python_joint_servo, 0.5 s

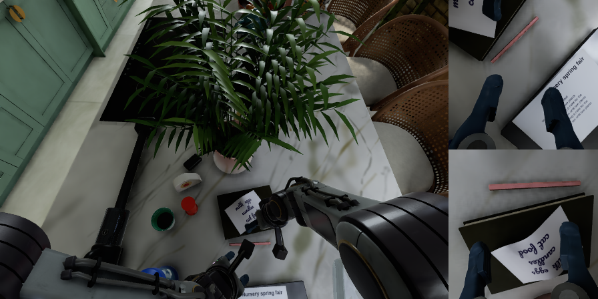R joints 142 -16 3 124 -21 -17 7, 309 -123 81, -7 15 -99, -19 97 16, 72. L joints 137 -2 70 141 37 9 170, 207 -32 140, 21 -36 -91, -87 -49 0, 42. Torso joints 553. Base. Camera 226 -5 680, 49 -4 -87, -8 -100 0
right.servo_j([2.484, -0.271, 0.048, 2.168, -0.366, -0.305, 0.120])
right.gripper.move(0.072)
left.servo_j([2.392, -0.034, 1.225, 2.455, 0.646, 0.157, 2.972])
left.gripper.move(0.042)
torso.move(0.553)
base.move(0.000, 0.000, 0.000)

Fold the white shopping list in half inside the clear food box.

right.servo_j([2.426, -0.266, 0.241, 2.115, -0.077, -0.105, -0.111])
left.servo_j([2.393, -0.033, 1.226, 2.456, 0.646, 0.156, 2.973])
